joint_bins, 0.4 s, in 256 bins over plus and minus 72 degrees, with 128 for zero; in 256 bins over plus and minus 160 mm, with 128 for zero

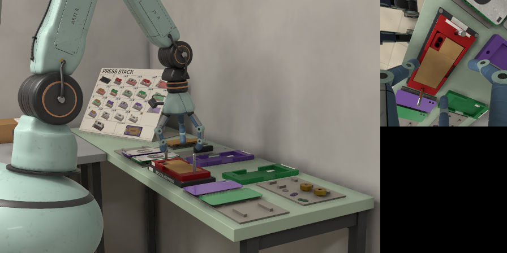R joints 14 4 131 4 32 6, 322 -90 89, 5 -2 -100, 92 -40 5, 95, tips 0 -56 147, 47 29 146, -47 29 146. Torso joints 206. Base. Camera -693 -953 374, 76 62 -17, 63 -78 -2

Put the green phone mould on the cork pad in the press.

127 125 127 127 131 129 173 128 128 128 128 128 128 128 128 128 128 128 128 128
